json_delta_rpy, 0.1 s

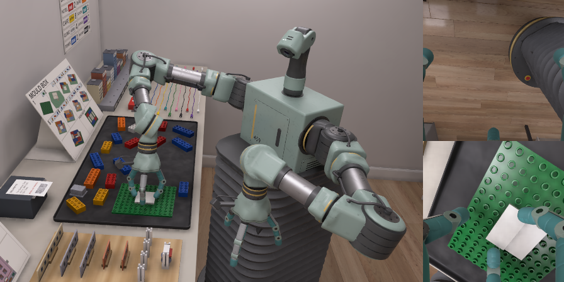R 467 -141 46, 15 19 -97, -54 -80 -25, 64, tips 0 -40 146, 35 20 147, -34 20 147. L 372 257 133, 0 0 -100, 0 -100 0, 142, tips 0 82 147, 71 -41 147, -71 -41 147. Base. Camera 926 828 843, -52 -71 -48, -83 55 8

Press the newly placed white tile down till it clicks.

{"right": {"position": {"x": -0.8, "y": -1.3, "z": -2.0}, "rotation": {"roll": -1.9, "pitch": 1.6, "yaw": 0.0}, "grip": 0.37, "thumb": {"thumb_x": 0.0, "thumb_y": -7.4, "thumb_z": 0.0}, "index": {"index_x": 5.7, "index_y": 3.1, "index_z": -1.0}, "middle": {"middle_x": -4.9, "middle_y": 3.1, "middle_z": -1.0}}}
